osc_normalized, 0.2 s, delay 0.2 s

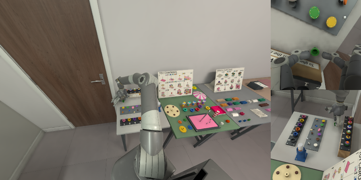R 700 -157 30, 0 0 -100, 7 100 0, 34, tips 0 -30 158, 30 121 160, 0 28 160, -30 124 157. Camera 11 111 826, 64 -41 -66, -54 -84 0

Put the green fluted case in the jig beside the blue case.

[0.000, 0.002, -0.005, 0.005, 0.000, -0.005, 0.69, 0.000, 0.014, 0.001, 0.000, 0.000, 0.000, 0.000, -0.017, 0.006, 0.000, 0.000, 0.000]
